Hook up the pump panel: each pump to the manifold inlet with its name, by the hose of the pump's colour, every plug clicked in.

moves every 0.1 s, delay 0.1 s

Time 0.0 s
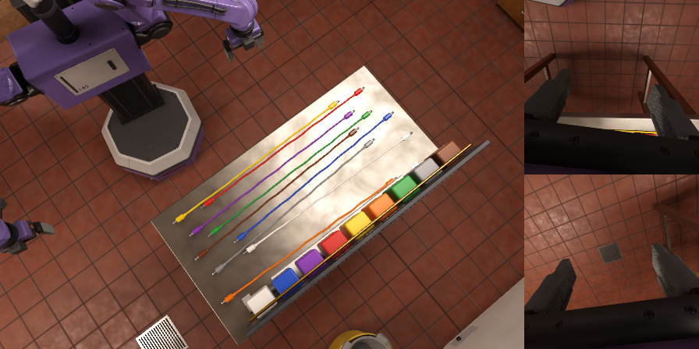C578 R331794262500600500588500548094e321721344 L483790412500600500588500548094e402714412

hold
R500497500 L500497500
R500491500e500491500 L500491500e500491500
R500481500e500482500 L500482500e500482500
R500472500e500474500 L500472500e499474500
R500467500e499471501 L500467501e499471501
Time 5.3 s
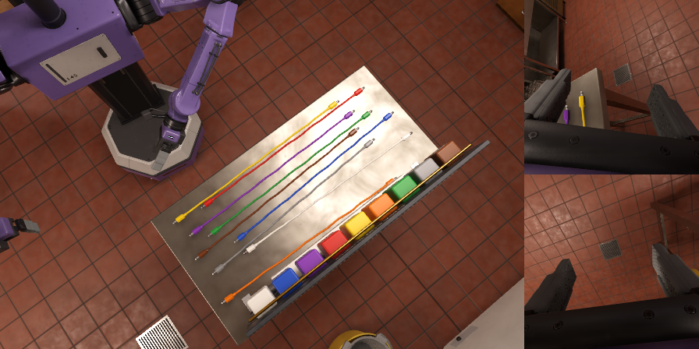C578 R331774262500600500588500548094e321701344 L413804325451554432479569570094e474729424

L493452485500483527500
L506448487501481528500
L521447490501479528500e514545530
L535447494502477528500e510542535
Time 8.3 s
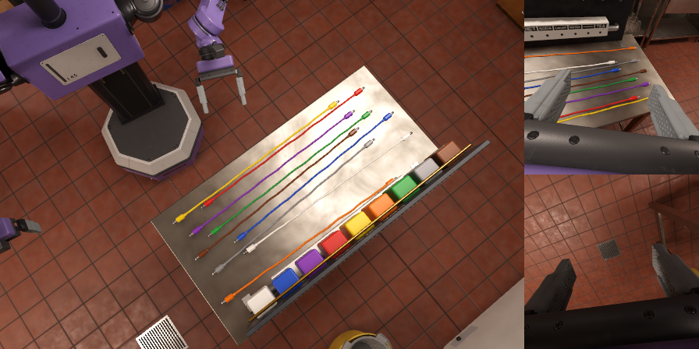C578 R332776262503600501588497547094e321701343 L473753349521542412403500476094e469752478

R556558508509518468500e463512470
R568559513511525463500e455517466
R576552518514531460500e447524464
R579539520517536459500e441529464
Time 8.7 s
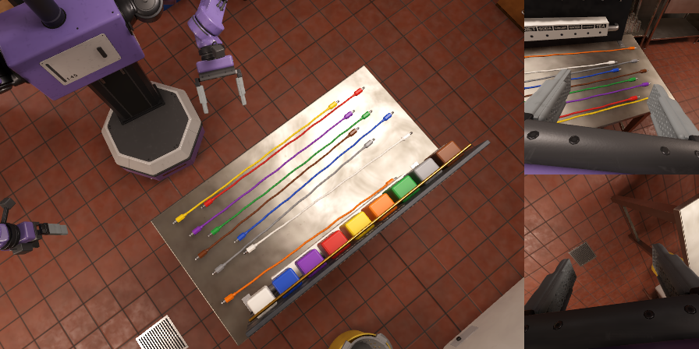C578 R347793264532595506590468531094e311704334 L473753348521542412403500477094e469751478

R576524520520539459500e438535467
R568508517523542462500e437539471
R556495512524542466500e438542477
R542486508525539471500e441542483
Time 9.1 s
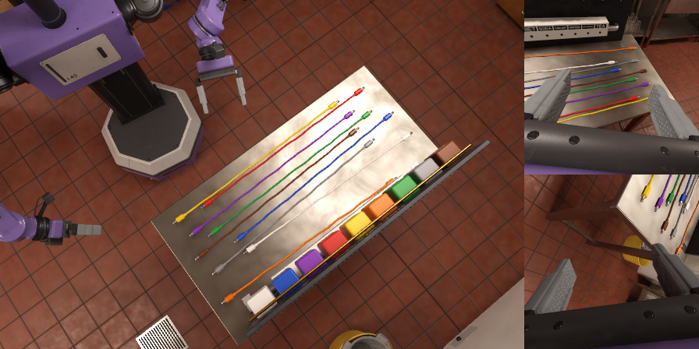C578 R371804270570572502571431488094e294714324 L473753348521542412403500477094e469752478

R528481504523535475500
R517480502520530480500
R509483500517524485500
R504487500512517490500
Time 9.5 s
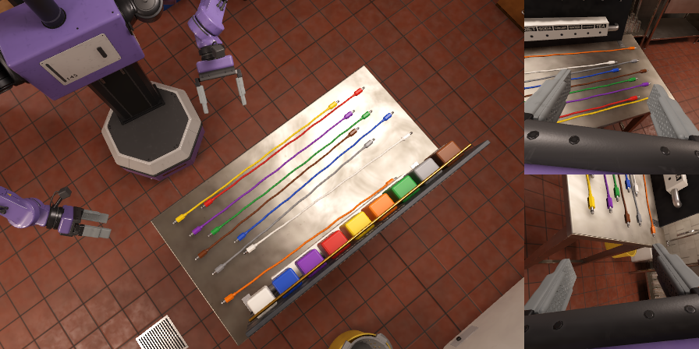C578 R382800272585551486537424447094e277725319 L473753348521542412403500477094e469751478

hold
hold
hold
hold
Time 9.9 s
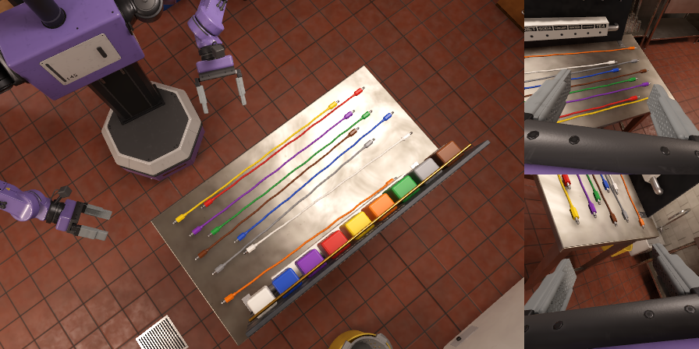C578 R383796272587545478522427435094e271730319 L473753348521542412403500476094e469751478

hold
hold
R501499501501500499500
R504498503503501498500
R508496506505502496500
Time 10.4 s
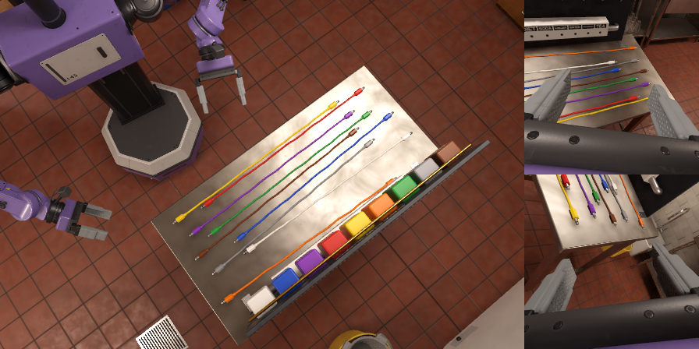C578 R384796273587545478521427435094e271731319 L473753348521542412403500476094e469751478

R513493509507503494500
R516489511509504492500
R518484512512505490500
R517480513514507488500
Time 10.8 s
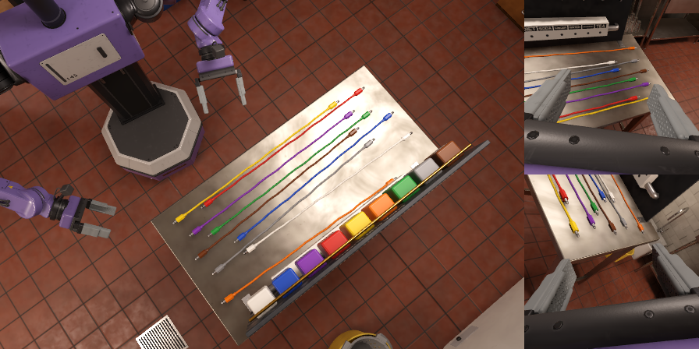C578 R387794275589541479515432429094e270734318 L473753348521542412403500476094e469751478

R514476512516509487500
R509471509518511486500
R503467505520512485500
R495463500521513485500
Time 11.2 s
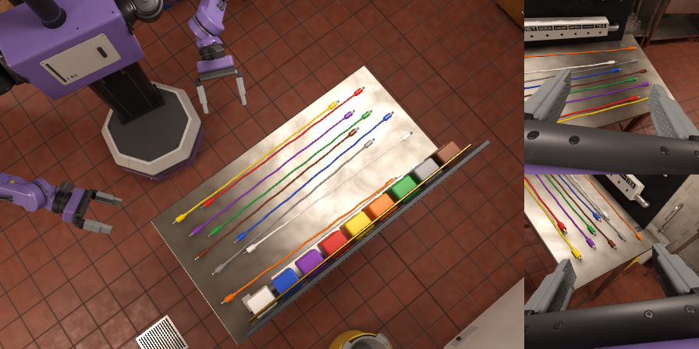C578 R392787279592533477499444417094e266743317 L473753348521542412403500476094e469751478

R486462496521515486500e477530510
R477461491521516487500e474530514
R468462488520517488500e471531518
R459463485519518489500e470527522
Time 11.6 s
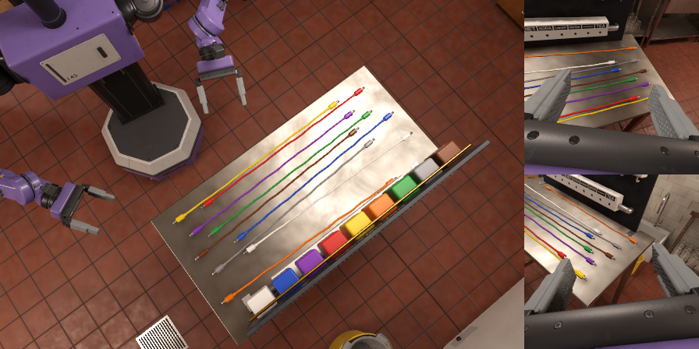C578 R389776278592526470480463409094e259753319 L473753348521542412403500476094e469751478

R451465484518519491500e469520526
R446468486517519493500e469513529
R444471489515518495500e470507532
R444475493513518497500
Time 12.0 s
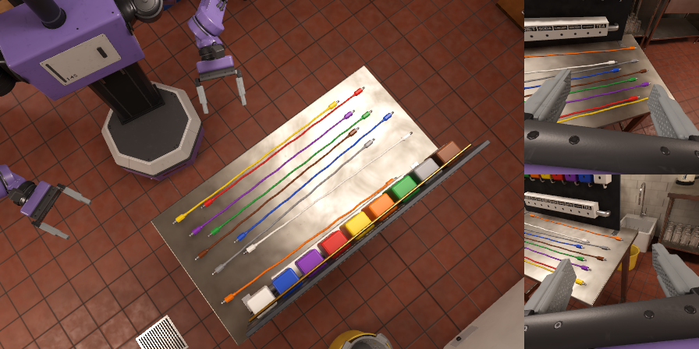C578 R376766273587524457460485410094e249760327 L473753348521542412403500477094e469752478

R446478496512517499500
R449481500510516501500e479498531
R454483503509515502500
R459485507507513504500e484485529 Le498497501
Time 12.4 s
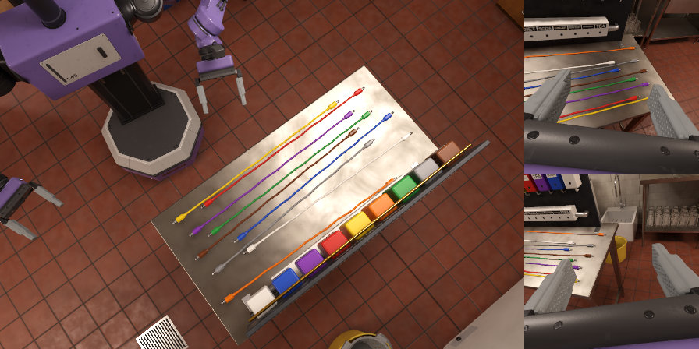C578 R357758272577530444442499419094e241761337 L473753348521542412403500477094e469752477

R465489509506511505500e487481528
R471491510505510506500e489476526
R476492512504509506500e493477522
R483493511503507506500e494482517
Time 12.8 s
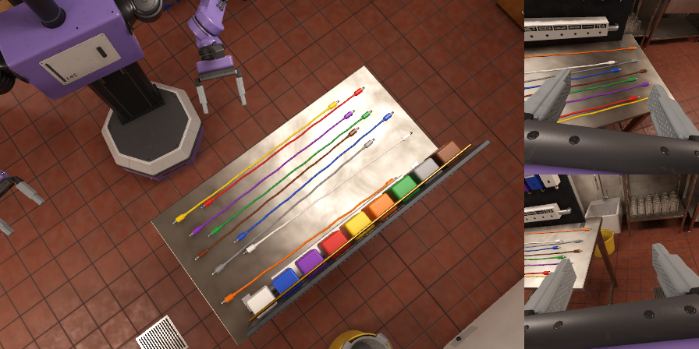C578 R347755273570536438433502426094e237757345 L473753348521542412403500476094e469751478

R488495509502505505500e497486512
R492497506502503503500
R495498503501502502500
hold
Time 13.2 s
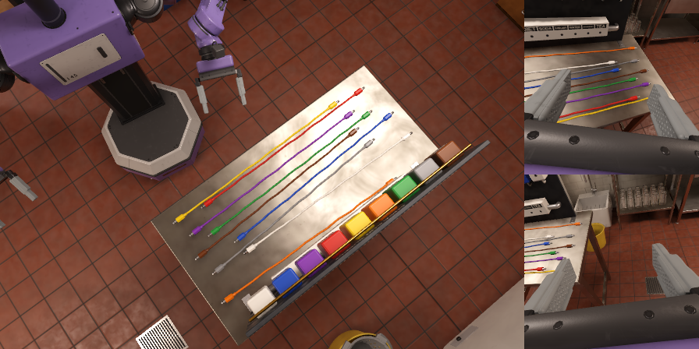C578 R342753277563542435428500431094e235752350 L473753348521542412403500476094e469752477

hold
hold
hold
B500500502
B500500507
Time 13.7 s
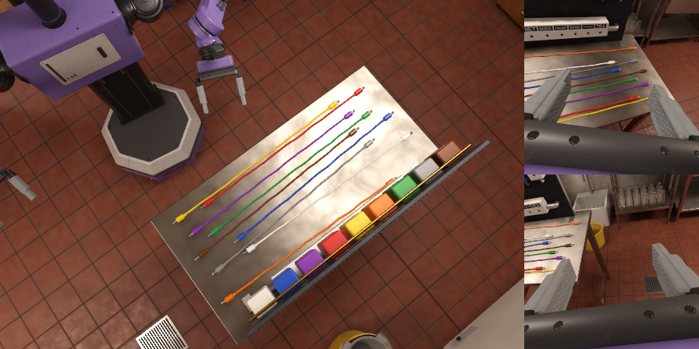C578 R341753277562542434428500431094e235752350 L473753348521542412403500476094e469752477

B500500514
B500500522
L501500501 B500500530
R501500500 B500500538
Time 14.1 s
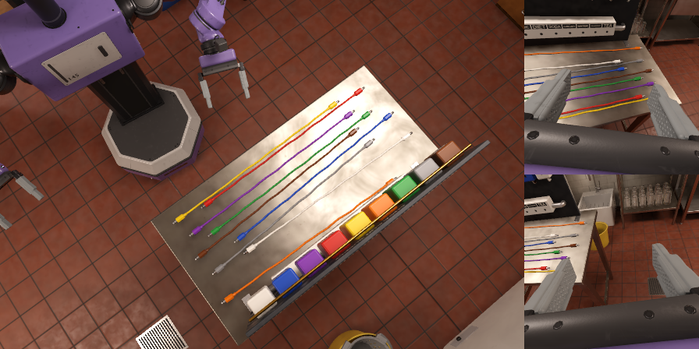C578 R348753277565542437431500428094e238752346 L476753354526542413404500472094e467752482

B500500545
R501500500 L500500501 B500500551
R501500501 L500500501 B500500557
B500500562
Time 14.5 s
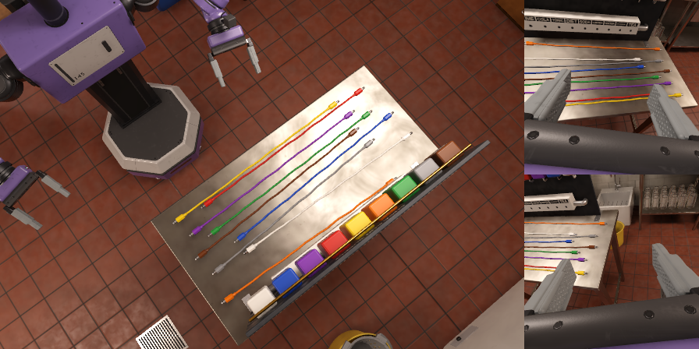C578 R368753278573542447441500419094e248752333 L484753373537542417409500459094e458752497

R501500501 B500500567
L500500501 B500500572
B500500576
L500500501 B500500580
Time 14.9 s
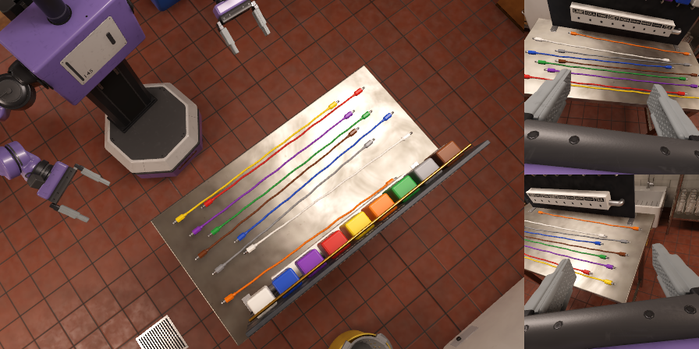C578 R393753284581542460456500410094e268752315 L491753397551542425417500444094e441752517

B500500582
R501499501 B500500585
L500499501 B500500586
B500500587
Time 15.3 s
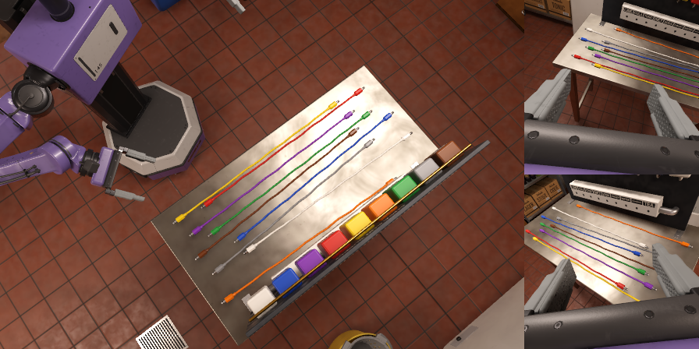C578 R425753299589542481479500402094e295752299 L492753432567542439433500426094e416752536

R500500500 B500500586
B500500586
B500500584
B500500582
